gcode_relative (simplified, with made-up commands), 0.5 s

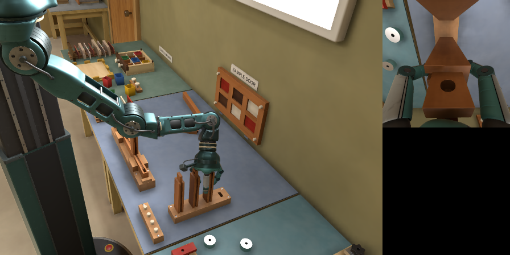R 384 392 119, 1 4 -100, -66 75 3, 43, tips 0 -29 152, 26 15 152, -26 15 152. Base. Camera 905 -250 939, -57 60 -57, 70 71 4

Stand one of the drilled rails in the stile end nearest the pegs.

G91 G1 X0.0 Y0.0 Z0.0 A0.0 B0.0 C0.0 S27.2
M100 (thumb) 0.0 7.8 0.0
M100 (index) -6.3 -3.6 0.0
M100 (middle) 6.1 -3.5 0.0
